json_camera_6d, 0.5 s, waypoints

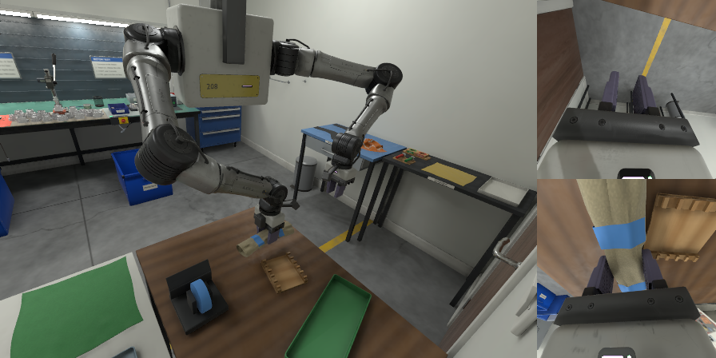R -4 187 815, -8 87 48, 64 42 -64, 45. L 239 43 864, -8 87 48, -62 -42 66, 25. Base. Camera 644, 8 -87 -48
{"right": {"position": [-0.004, 0.187, 0.815], "rotation": [0.763, -0.257, 0.594, 0.641, 0.419, -0.643], "gripper": 0.045}, "left": {"position": [0.239, 0.043, 0.864], "rotation": [-0.781, 0.247, -0.574, -0.620, -0.423, 0.661], "gripper": 0.025}, "base": [0.000, 0.000, 0.000]}

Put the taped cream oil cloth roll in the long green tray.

{"right": {"position": [-0.004, 0.187, 0.816], "rotation": [0.764, -0.255, 0.593, 0.640, 0.423, -0.642], "gripper": 0.037}, "left": {"position": [0.238, 0.043, 0.864], "rotation": [-0.781, 0.247, -0.574, -0.620, -0.423, 0.661], "gripper": 0.025}, "base": [0.010, 0.001, 0.008]}
